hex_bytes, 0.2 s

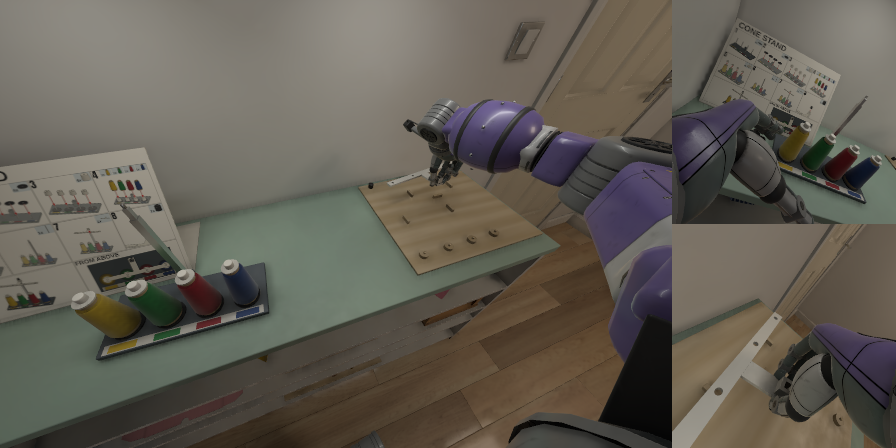R 302 385 556, 0 100 1, 86 -1 52, 19, tips 15 28 124, 23 62 125, 6 61 125, -10 42 57. L -439 315 -26, 68 50 54, 63 0 -78, 96, tips 15 12 123, 21 -106 124, 4 -106 125, -13 -107 122. Base. Head -29 46. Camera 491, 0 72 70, 100 0 0

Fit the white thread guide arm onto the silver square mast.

83E6497507F67FB63AF6680080080080080080080080080080080B7EC800800800800800800000800800800800800800800800800800800800800800800800800
